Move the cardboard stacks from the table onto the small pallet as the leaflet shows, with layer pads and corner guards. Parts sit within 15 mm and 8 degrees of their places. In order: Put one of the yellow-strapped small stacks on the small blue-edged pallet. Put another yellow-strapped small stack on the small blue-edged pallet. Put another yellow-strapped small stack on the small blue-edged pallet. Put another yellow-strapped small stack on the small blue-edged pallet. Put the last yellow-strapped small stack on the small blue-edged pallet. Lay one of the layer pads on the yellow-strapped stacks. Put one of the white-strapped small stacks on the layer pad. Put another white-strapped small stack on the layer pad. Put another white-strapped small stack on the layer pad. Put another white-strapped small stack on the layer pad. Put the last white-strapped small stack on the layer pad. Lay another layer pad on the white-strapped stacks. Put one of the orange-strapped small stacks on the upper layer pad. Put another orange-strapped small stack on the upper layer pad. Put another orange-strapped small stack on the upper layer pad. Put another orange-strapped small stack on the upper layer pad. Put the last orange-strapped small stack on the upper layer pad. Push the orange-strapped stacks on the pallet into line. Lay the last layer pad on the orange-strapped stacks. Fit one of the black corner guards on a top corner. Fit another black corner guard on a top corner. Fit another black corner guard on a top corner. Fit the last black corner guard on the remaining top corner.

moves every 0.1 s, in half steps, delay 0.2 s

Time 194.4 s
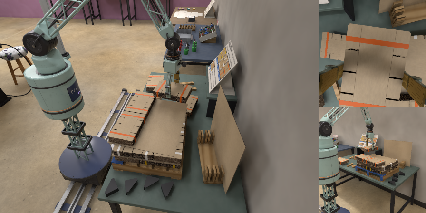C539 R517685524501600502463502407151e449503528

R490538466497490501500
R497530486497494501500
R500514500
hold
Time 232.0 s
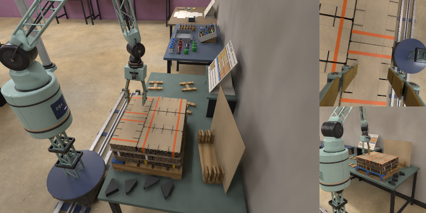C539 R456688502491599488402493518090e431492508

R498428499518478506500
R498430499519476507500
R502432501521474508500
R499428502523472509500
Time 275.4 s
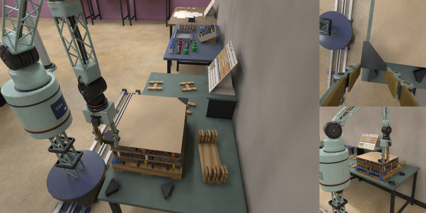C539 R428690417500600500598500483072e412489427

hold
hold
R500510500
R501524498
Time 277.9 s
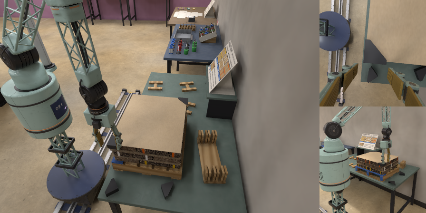C539 R429694415501600500597499477089e414493425

R510568445500536500500
R509576454498536499500
R505578468497536498500
R503578479497536498500
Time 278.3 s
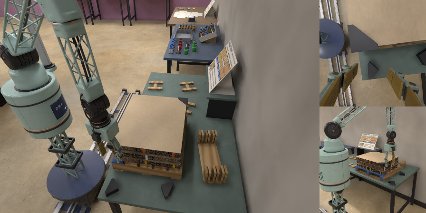C539 R432704403500600501589501454089e417503414

R503584488497538498500
R502590492497538498500
R499592497498538499500
R501586498498534499500
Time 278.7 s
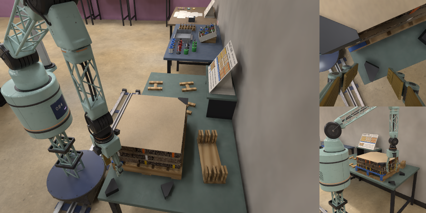C539 R433722398499600501573501432089e423520405

R499564502498526496500
R500542500498516496500
R500518500
hold
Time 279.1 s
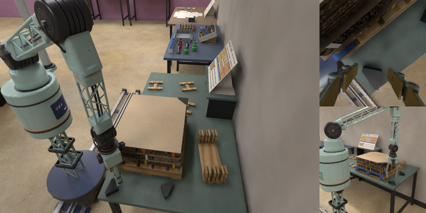C539 R433739397499600500554501416089e430537400

hold
hold
hold
R500514500500502500500
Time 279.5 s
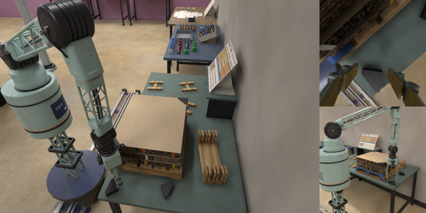C539 R433742397500600500551500414089e431539399

R498528499
R498542499
R498546499
R500542500
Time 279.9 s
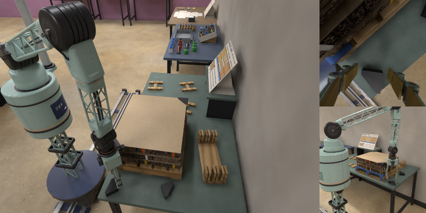C539 R433745397500600500551500414089e431542399

R501532498
R500516500
R500506500
hold
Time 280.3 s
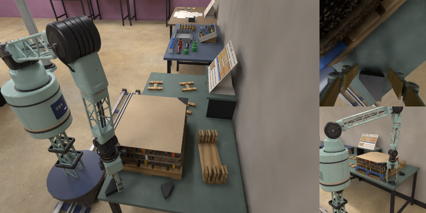C539 R433753397500600500551500414089e434551397

hold
R500500500500500500476
hold
hold
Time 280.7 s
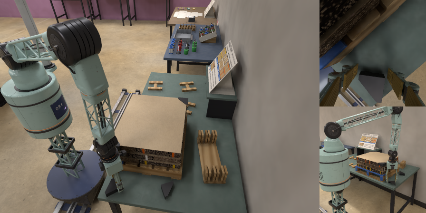C539 R433754397500600500551500414089e434551396

hold
hold
hold
R500498500
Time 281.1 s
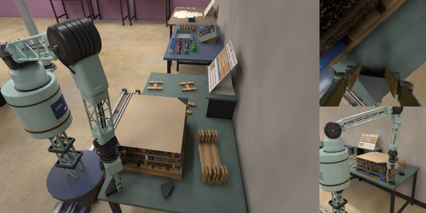C539 R433754397500600500551500414072e434551396

R500486500500500500490
R500472500500502500500
R500446500500504500500
R500424500500508500500
R499404502502510501500
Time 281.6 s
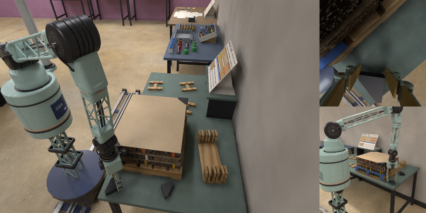C539 R433751397500600500550500413072e433548397

R500396500502512501500
R500392500502514504500
R500392500502514504500
R502392501502514504500
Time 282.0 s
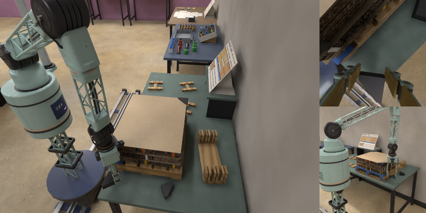C539 R433732397501600499544498410072e427529402

R507394500502514501500
R522396502502514501500
R541404506502516501500
R565420508502518504500
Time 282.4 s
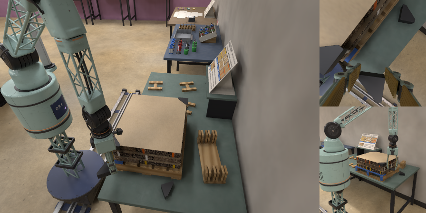C539 R433709397501600499534499406072e417508410

R584442511501518503500
R599466513502518501500
R607484515501516498500
R612496516501516498500
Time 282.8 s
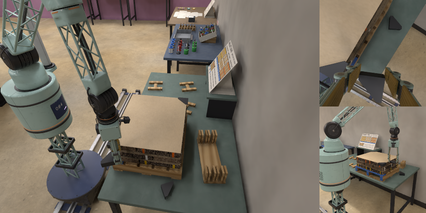C539 R446692399500600500521500402072e414495421

R610502515499514497500
R610502515500514496500
R610502515499514495500
R610502515499512495500
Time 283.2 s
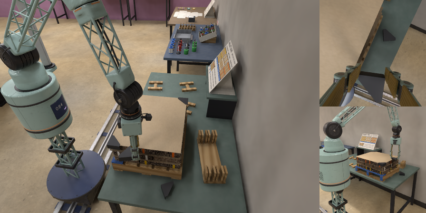C539 R468689402498600500509500400072e423500429

R609504516499512495500
R607504515500514496500
R608504514500514496500
R610502515500514496500
